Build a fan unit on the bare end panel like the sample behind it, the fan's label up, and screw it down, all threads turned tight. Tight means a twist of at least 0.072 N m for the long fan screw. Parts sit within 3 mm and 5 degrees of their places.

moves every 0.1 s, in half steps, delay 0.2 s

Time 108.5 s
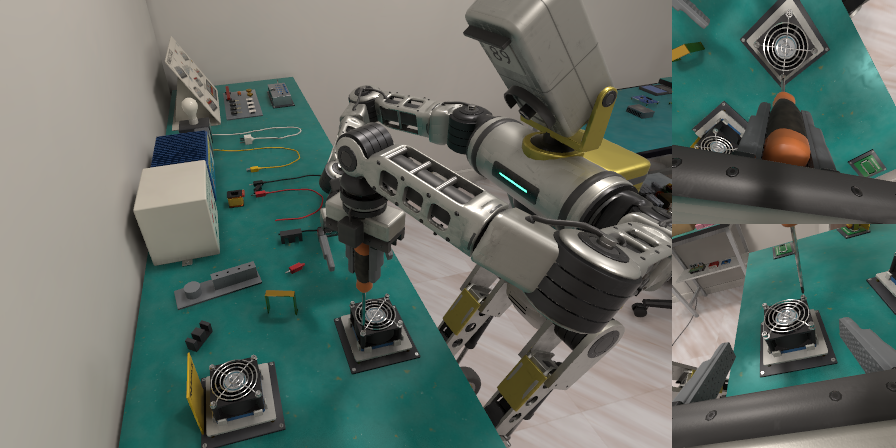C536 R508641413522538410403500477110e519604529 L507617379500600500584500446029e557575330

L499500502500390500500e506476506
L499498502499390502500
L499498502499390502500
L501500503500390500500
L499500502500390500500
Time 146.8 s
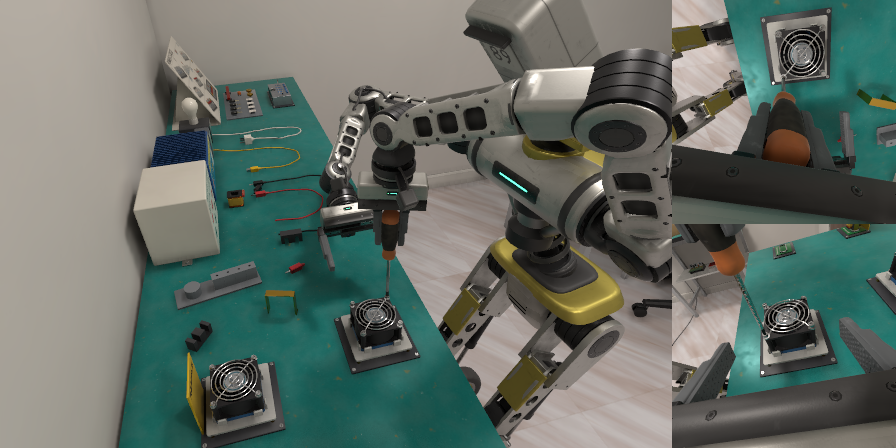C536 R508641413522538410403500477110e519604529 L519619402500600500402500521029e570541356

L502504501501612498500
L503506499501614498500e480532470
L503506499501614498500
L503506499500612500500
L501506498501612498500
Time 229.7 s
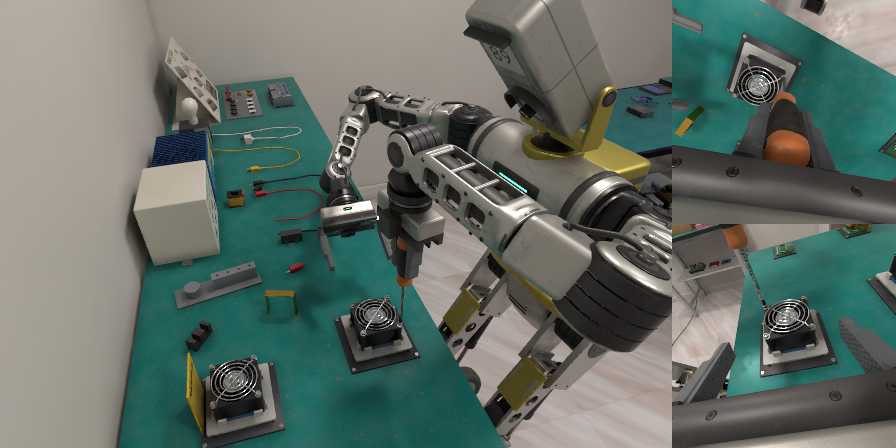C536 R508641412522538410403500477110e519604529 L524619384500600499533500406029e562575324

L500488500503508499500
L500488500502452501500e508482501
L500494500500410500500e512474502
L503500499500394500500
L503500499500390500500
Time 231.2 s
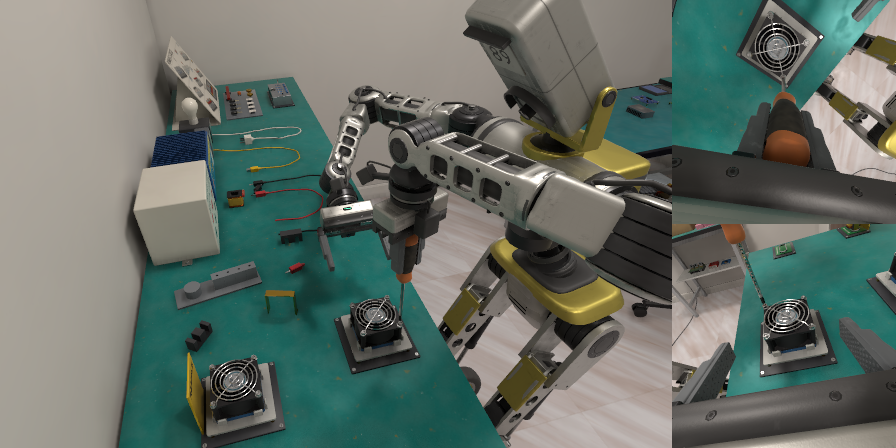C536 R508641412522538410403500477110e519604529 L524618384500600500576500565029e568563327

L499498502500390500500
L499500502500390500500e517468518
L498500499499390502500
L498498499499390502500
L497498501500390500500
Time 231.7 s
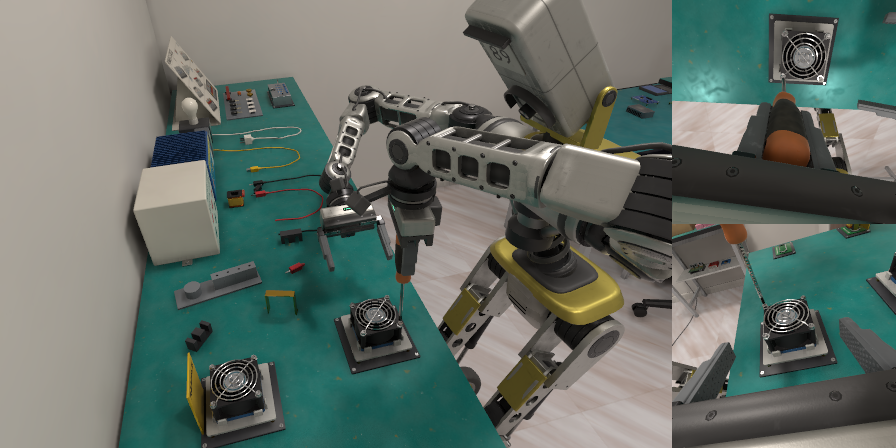C536 R508641412522538410403500477110e519604529 L524618384500600500484500599029e571555331

L497500501500390500500e516468528
L500500500500390500500
L500498500500390500500
L499498497500392500500
L499500497500398500500e518470535
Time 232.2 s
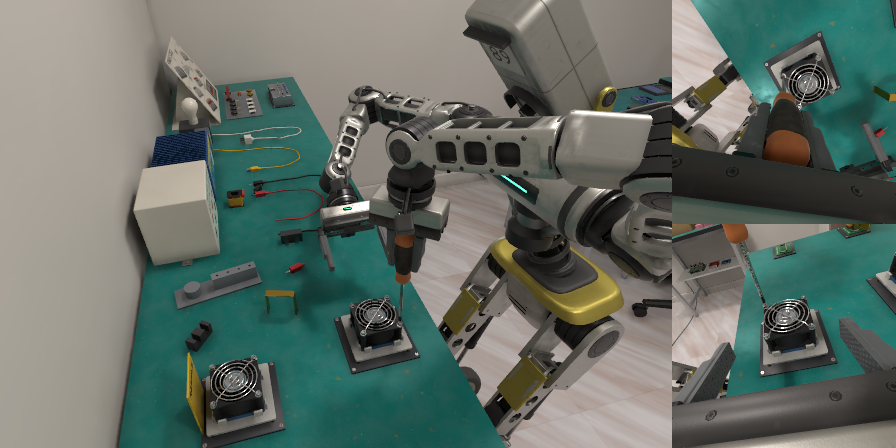C536 R508641413522538410403500477110e519604529 L524618385500600500407500537029e576546337

L500500500500436500500
L500500500500478500500
L498500499500496500500
hold
hold
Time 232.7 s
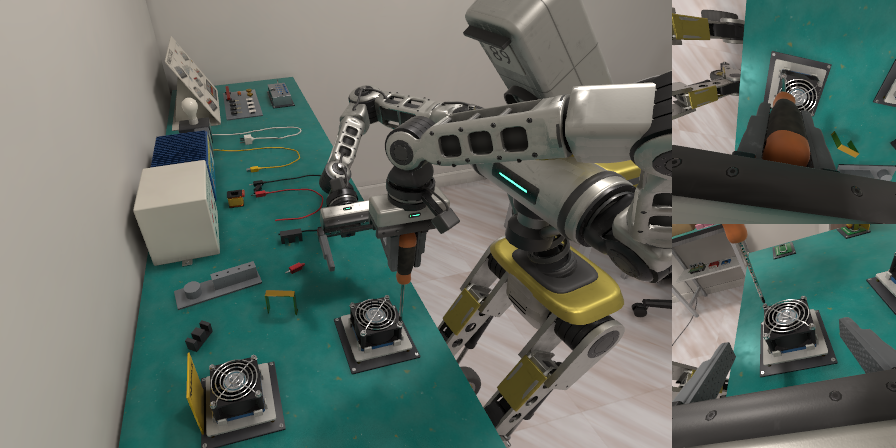C536 R508641412522538410403500477110e519604529 L523618384500600500402500479029e579541344

L502508501
L502516501500508500500
L500512500500546500500
L500504500500588500500
L500504500502608501500
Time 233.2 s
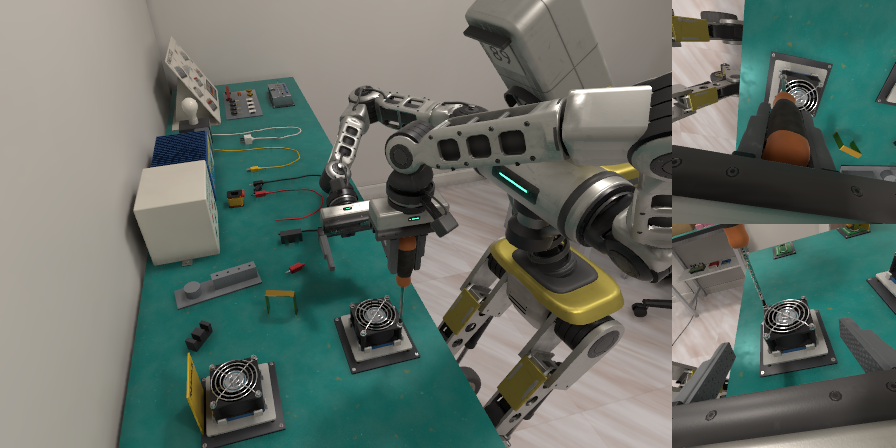C536 R508641413522538410403500477110e519604529 L523619385500600500401500485029e578541344

L502504501500612500500
L502504501500614500500
L501504498500614500500e484530472
L501504498502612501500
L501504498500612500500
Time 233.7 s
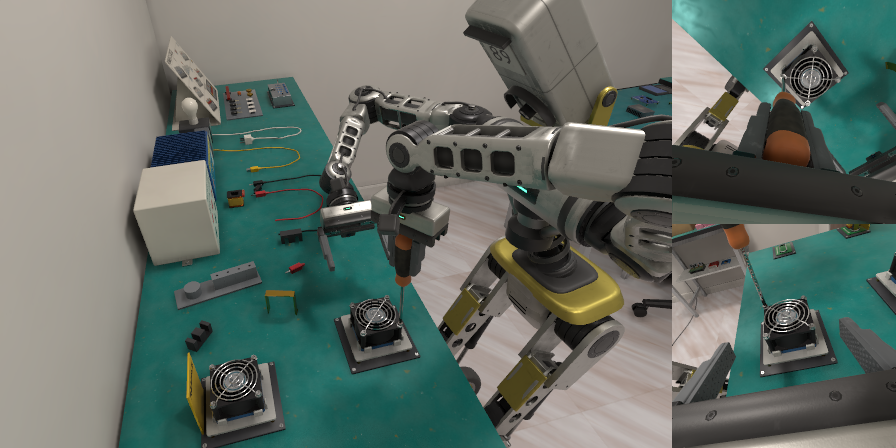C536 R508641413522538410403500477110e519604529 L524619385500600499433500574029e574549335

L500504500500612500500
L501504498500612500500e487532481
L501504498502614501500
L501504498502614501500
L498504499500612500500e488528485
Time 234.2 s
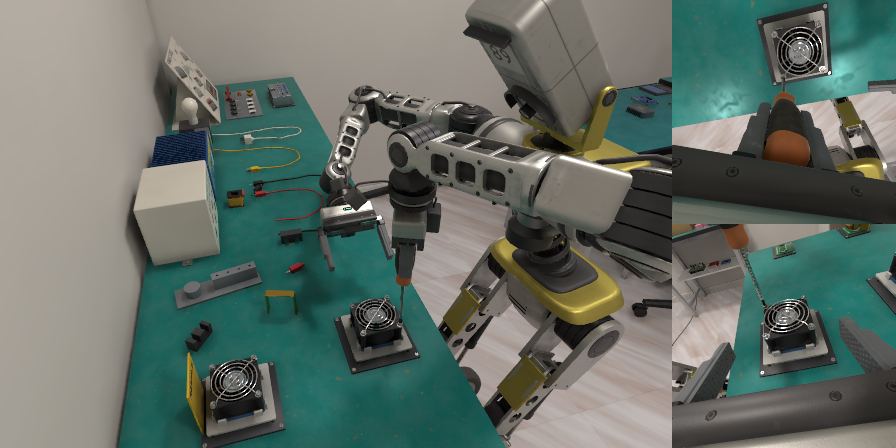C536 R508641412522538410403500477110e519604528 L524619384500600499530501595029e570557329

L498504499500612500500
L498504499502614501500
L499504497503614499500e489530488
L498504499503612499500
L498504499502612501500
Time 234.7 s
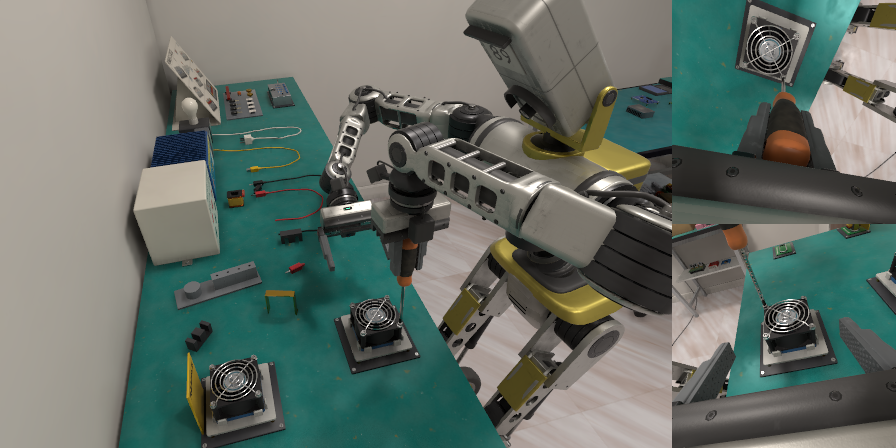C536 R508641412522538410403500477110e519604529 L524619384500600499598500522029e566565326

L498504499502614501500e490526492
L497504501502614501500
L497504501500612500500
L497504501500612500500
L497504501501614498500e492520497
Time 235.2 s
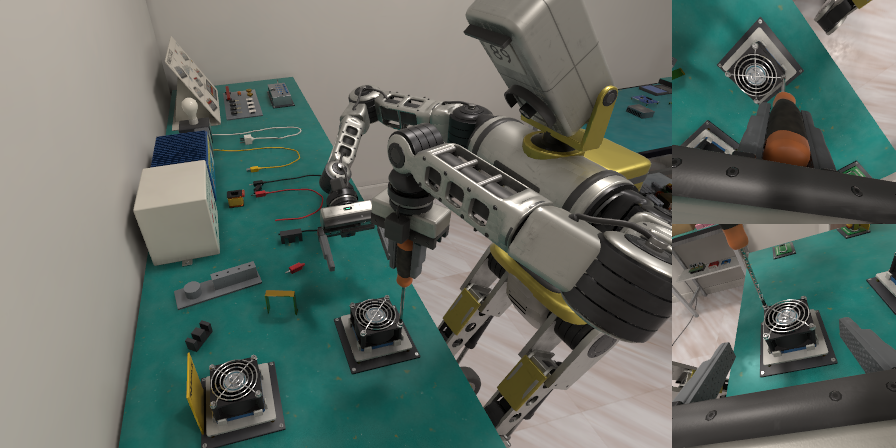C536 R508641412522538410403500477110e519604528 L524619383500600500569500427029e564572324

L497504501501604498500
L499496502502560501500
L500488500502508501500
L500488500502452501500
L502494501500410500500
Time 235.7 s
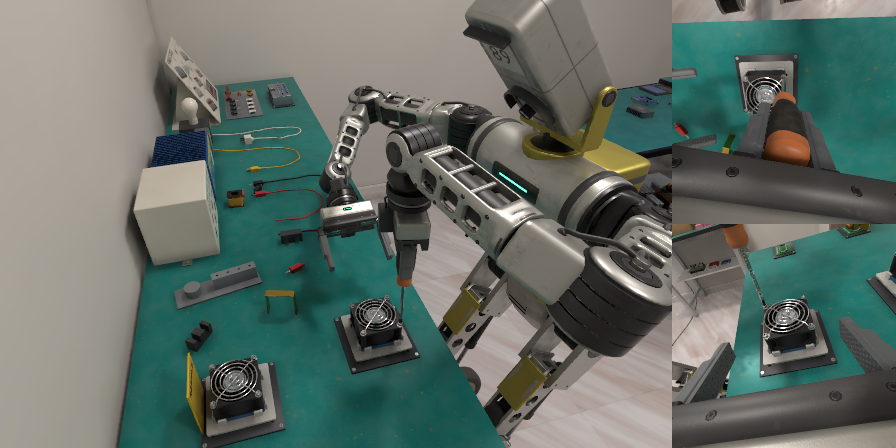C536 R508641412522538410403500477110e519604529 L523619384500600500498500400029e561577324

L503500499500394500500
L503500499500392500500e514472502
L501498498500390500500
L500498500500390500500
L501500503500390500500
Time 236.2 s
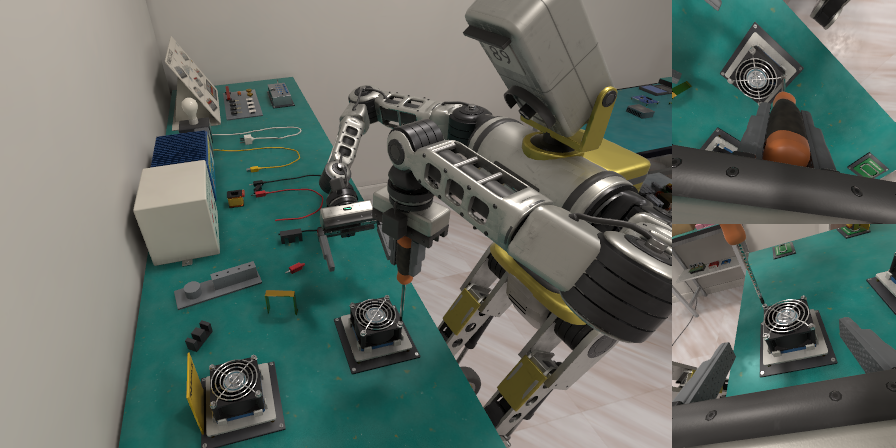C536 R508641412522538410403500477110e519604529 L524618384500600500567500425029e563572324

L502500501500390500500e513472506
L501500503500390500500
L502500501499390502500
L502500501499390502500e516472509
L499498502502390501500
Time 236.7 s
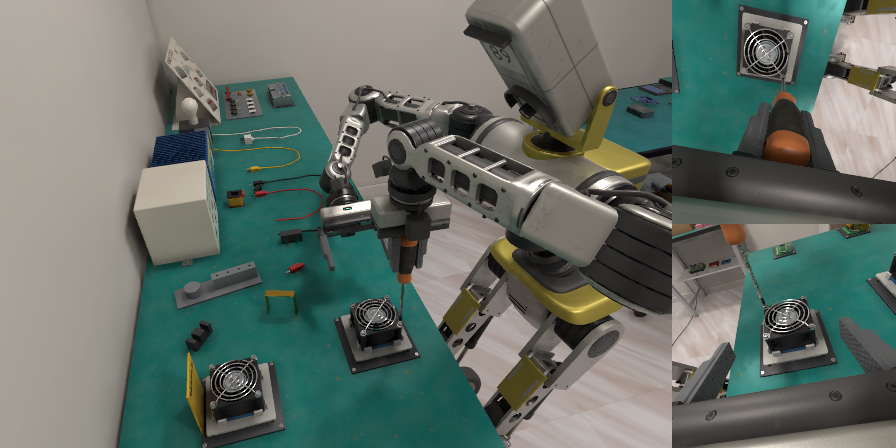C536 R508641413522538410403500477110e519604529 L524618384500600500596500529029e566565326

L499498502502390501500
L499500502500390500500e513468517
L499500502500390500500
L499498502500390500500
L500498500500390500500
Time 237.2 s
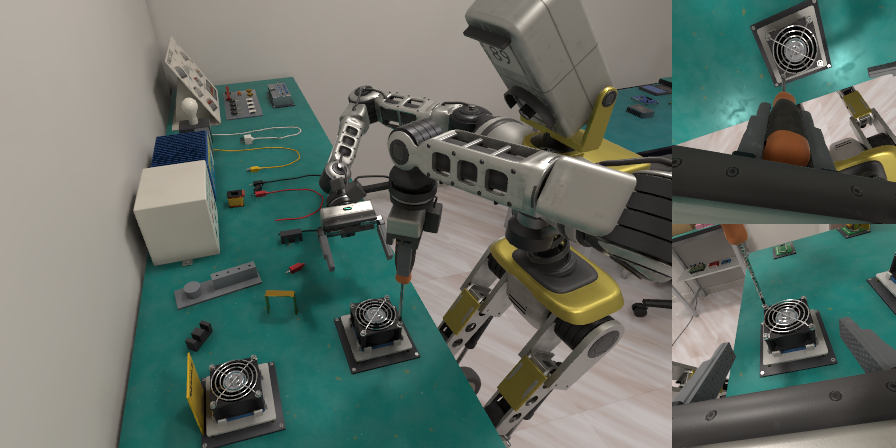C536 R508641412522538410403500477110e519604529 L524618384500600500525500597029e570558329

L498500499500390500500e515466524
L497500501500390500500
L497498501500390500500
L498498499500390500500
L498498499500390500500e520468534
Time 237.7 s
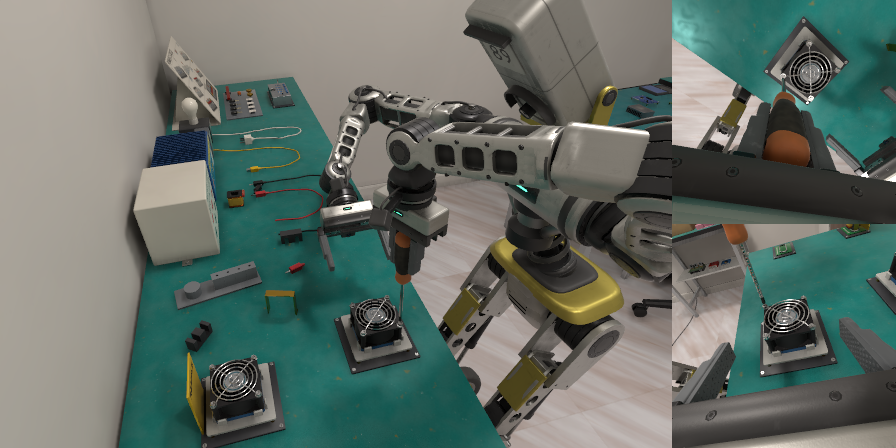C536 R508641413522538410403500477110e519604529 L524618385500600500430500571029e574549335

L498500499500390500500
L498500499500398500500e509484518
L500500500500436500500
L501500498
hold
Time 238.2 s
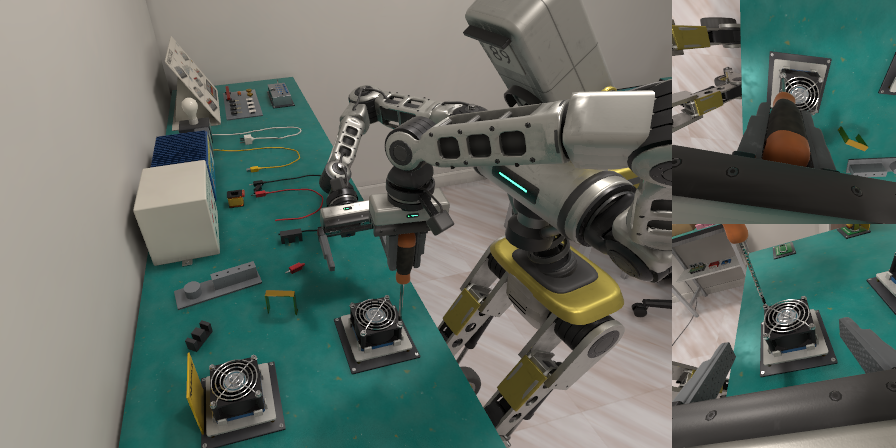C536 R508641413522538410403500477110e519604529 L523618385500600500402500482029e578542342

L500498500500500500500
hold
L500500500
L500508500
L500516500500508500500
L500512500500546500500
